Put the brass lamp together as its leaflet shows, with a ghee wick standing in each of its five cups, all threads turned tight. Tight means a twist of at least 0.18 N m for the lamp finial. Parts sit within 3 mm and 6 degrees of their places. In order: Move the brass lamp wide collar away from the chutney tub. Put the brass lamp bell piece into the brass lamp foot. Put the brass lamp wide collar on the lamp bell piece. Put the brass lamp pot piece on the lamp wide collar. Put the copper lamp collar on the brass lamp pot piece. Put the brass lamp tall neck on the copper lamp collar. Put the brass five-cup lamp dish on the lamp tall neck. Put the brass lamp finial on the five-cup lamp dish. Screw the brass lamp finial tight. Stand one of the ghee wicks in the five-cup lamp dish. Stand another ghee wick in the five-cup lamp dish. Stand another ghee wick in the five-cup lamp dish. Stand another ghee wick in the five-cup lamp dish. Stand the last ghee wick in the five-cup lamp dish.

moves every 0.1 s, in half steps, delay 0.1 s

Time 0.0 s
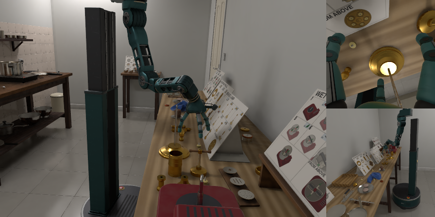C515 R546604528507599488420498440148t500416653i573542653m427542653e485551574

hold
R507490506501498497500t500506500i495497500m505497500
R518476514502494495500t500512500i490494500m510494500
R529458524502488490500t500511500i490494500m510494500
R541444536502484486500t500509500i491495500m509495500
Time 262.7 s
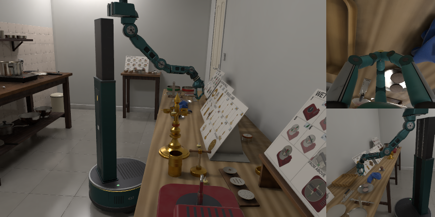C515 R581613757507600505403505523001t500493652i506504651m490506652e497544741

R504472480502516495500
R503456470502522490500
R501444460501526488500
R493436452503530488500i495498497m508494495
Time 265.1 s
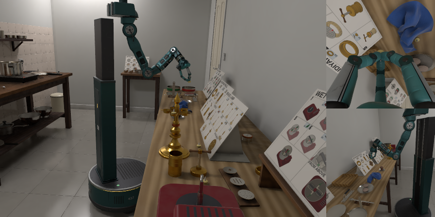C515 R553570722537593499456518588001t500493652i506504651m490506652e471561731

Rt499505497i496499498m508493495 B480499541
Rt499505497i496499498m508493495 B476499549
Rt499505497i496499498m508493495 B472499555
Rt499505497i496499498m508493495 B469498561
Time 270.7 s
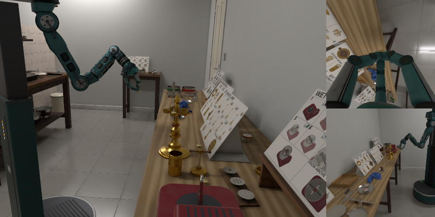C515 R465569606536593510433519571001t500493652i506504651m490506652e387561591

Rt499506497i496499498m507492495
Rt499505497i496499498m507492495
Rt499505497i496499498m507492495
Rt499505497i496499498m507492495
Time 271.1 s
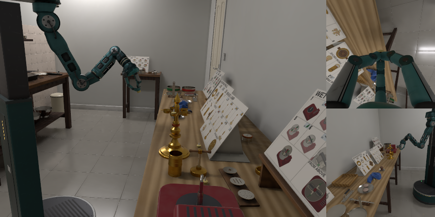C515 R466569607536593510433519571001t500493652i506504651m490506652e387561592

Rt499505497i496499498m507492495
Ri496499498m507492495
Rt499505498i496499498m507492495
Rt499505498i496499498m507492495
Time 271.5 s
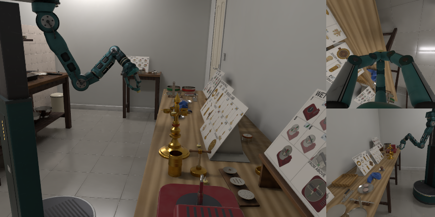C515 R466569606536593510433519572001t500493652i506504651m490506652e387561591

Rt499505498i496499498m507492495 B502500498
Rt499506497i496499498m507492495 B510500490
Rt499506497i496499498m507492495 B521500478
Rt499505497i496499498m507492495 B532499461
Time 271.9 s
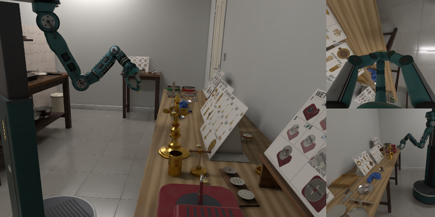C515 R468569606536593510433519572001t500493652i506504651m490506652e391561594

R509506505t499505497i496499498m507492495 B542497447
Rt499505497i496499498m507492495 B551496438
Ri496499498m507492495 B558496434
Rt499505498i496499498m507492495 B562495431
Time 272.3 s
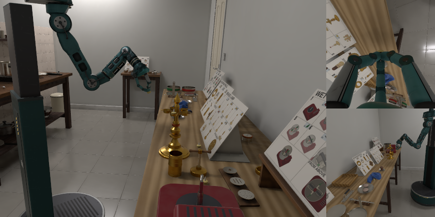C515 R488569601537593504445519581001t500493652i506504651m490506652e411561599

R502500499t499505498i496499498m507492495 B565494428
Rt499505498i496499498m507492495 B566494428
Rt499505497i496499498m507492495 B563494433
Rt499505497i496499498m507492495 B559495439
